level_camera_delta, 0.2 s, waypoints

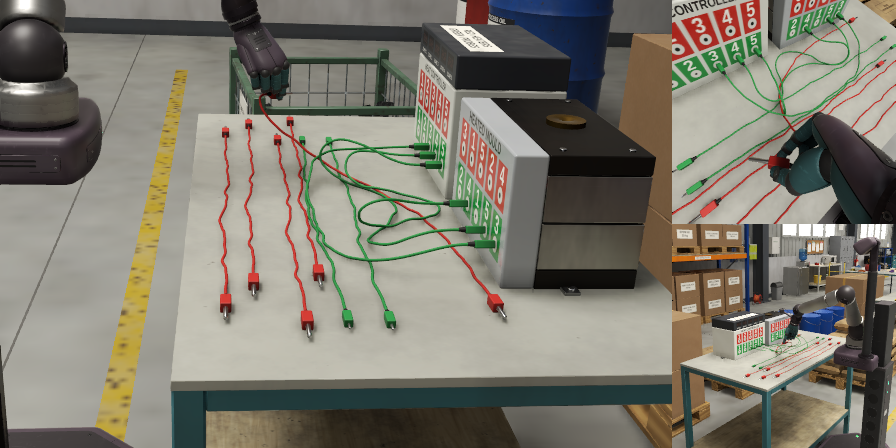R -93 427 1807, 10 88 47, 56 34 -75, 3, tips 16 33 125, 16 57 126, 6 45 63, -10 43 56, -22 42 51. Base. Camera 574, 2 36 93, 100 -5 0

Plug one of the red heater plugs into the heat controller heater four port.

R538484454498523498497t504527490i505474488m500500500r500500500l501499500
